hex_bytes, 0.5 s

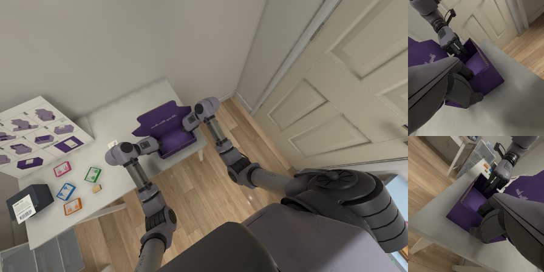R -78 743 283, -12 99 6, -86 -7 -50, 8, tips 15 37 123, 22 59 126, 5 60 126, -12 43 56, -28 40 51. L -260 744 172, 1 99 16, -86 9 -50, 12, tips 15 -32 124, 21 -58 127, 5 -59 126, -11 -40 62, -27 -38 59. Base. Camera 1583, 0 95 32, 100 0 0

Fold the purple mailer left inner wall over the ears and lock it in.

7D38066017928248BEA0C7FF72A80F8138C78008008B67FE8017D18677FE7F28338007FC7F77F67FD815FFF83266E73E7F18D47A28008C97997F87E97937FD8007C5800800800
